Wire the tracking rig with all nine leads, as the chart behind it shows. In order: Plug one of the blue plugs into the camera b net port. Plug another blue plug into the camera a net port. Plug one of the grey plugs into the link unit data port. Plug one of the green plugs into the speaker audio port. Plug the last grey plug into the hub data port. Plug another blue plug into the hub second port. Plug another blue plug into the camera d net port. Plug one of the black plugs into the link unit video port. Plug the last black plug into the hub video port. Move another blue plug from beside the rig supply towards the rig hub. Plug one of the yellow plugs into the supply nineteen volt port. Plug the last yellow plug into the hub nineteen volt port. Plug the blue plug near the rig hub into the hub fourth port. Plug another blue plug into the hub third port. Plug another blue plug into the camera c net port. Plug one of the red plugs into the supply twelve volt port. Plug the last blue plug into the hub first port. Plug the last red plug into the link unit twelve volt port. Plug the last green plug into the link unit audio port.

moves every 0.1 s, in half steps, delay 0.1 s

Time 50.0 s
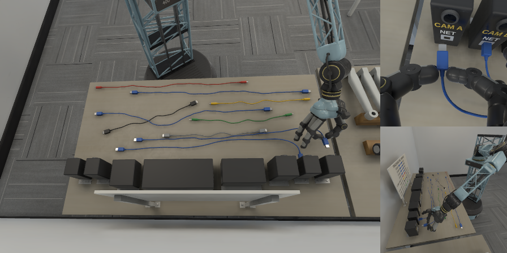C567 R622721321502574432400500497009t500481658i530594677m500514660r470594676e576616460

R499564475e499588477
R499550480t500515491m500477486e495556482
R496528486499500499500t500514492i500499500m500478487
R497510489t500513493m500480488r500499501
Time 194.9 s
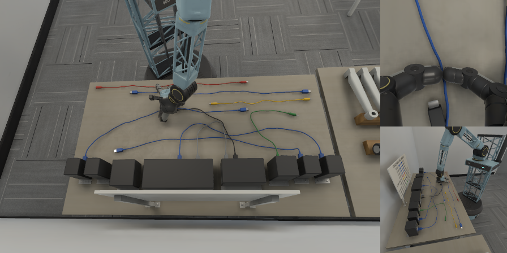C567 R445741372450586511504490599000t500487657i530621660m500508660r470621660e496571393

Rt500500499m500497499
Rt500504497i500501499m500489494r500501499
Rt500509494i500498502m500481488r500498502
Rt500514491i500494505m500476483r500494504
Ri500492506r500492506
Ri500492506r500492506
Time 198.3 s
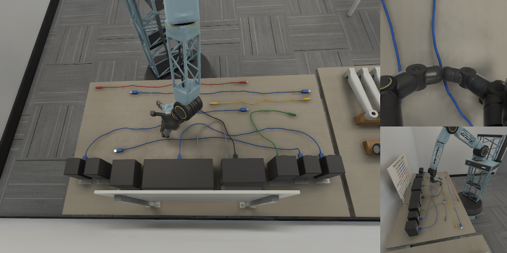C567 R449735349450586512504489599000t500488658i530605672m500506661r470595676e485570390

R499522501e507518493
R500514503t500508495m500486491
Rt500510494m500484489
Rt500511493m500482487
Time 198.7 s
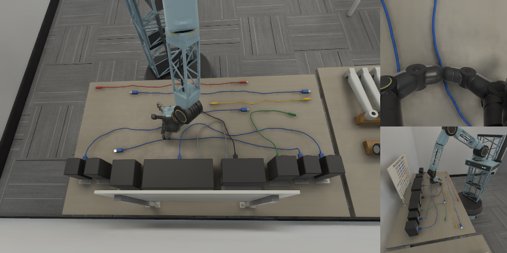C567 R449738349450586513504487599000t500488658i530605672m500506661r470598675e484574388

Rt500513492m500479486
Rt500514491m500477484
Rt500512492i500504497m500480485r500499500
Rt500504496i500510493m500492492r500506497
Rt500494499i500516488m500508497r500518489
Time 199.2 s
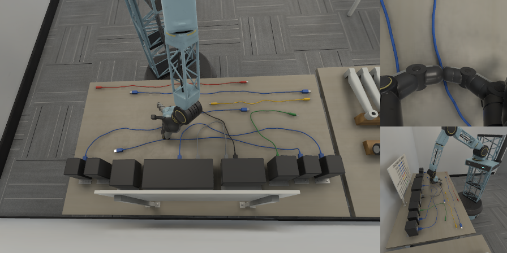C567 R449738349451586514504486599000t500488658i530605672m500506661r470598675e483574388

Rt500489501m500514499r500523485
R500502500t500487501i500509493m500516500r500519486
Rt500492501i500505496m500510502r500512490
Ri500505496m500503501r500505496
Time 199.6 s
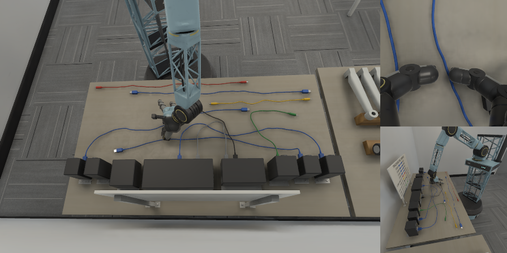C567 R449739349450586512504489599017t500479658i530619662m500519659r470622659e485575388

Ri500505495
R504494501t500499500m500501500
R510480504t500499500i500504496
R525470517500498503500i500503497
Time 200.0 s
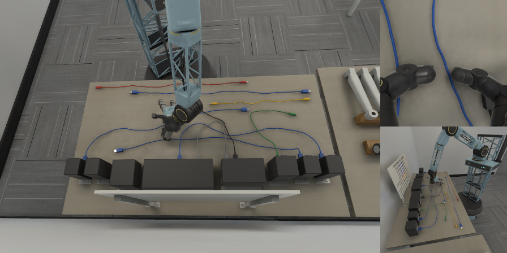C567 R450738349450586511504489599021t500477658i530620661m500521660r470625657e486574388

R547470537499492510500i500503497
R564474554497484516500e593480543
R572478564496480520500i500503497e588484543
R563484564494482522500i500503497e573492535
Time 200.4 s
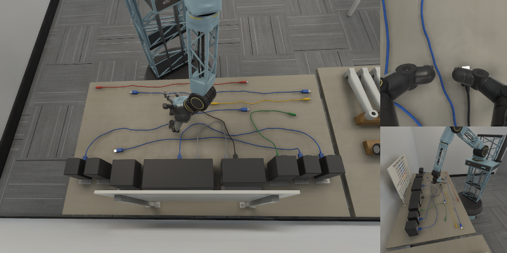C567 R461732358443582505496491600023t500476658i530619662m500522660r470625657e497568395

R547492561496484520500i500506494
R533500553498488514500i500507494
R517502542498494509500
R503502524499498504500i500504497
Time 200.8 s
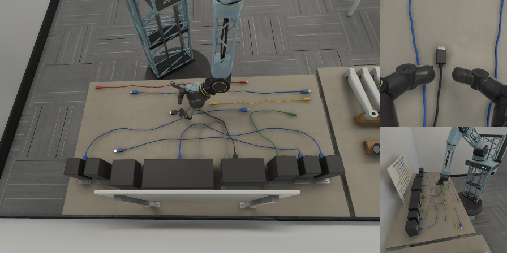C567 R470731370433574496487494599023t500476658i530620661m500522660r470625657e513568403

R499502510i500503497
hold
hold
hold
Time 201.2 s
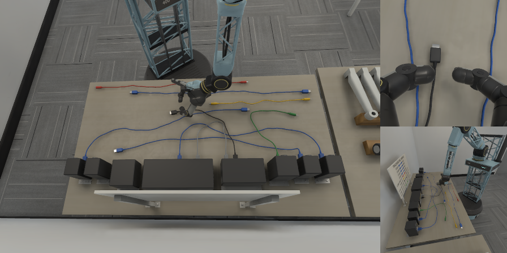C567 R470731372432573495486494599023t500476658i530624657m500522660r470625657e516568405

R500496494503504500500
R501494487503508500500
R499494486504510498500
R501494490504508498500
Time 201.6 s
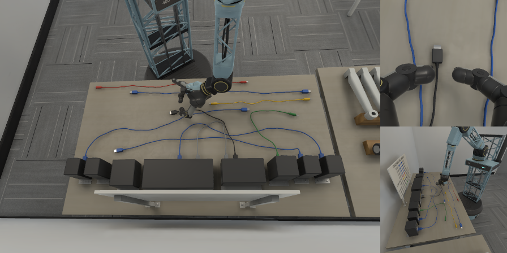C567 R470730370432574500491492599023t500476658i530625657m500522660r470625657e512568403

R501496493503504500500
hold
hold
hold
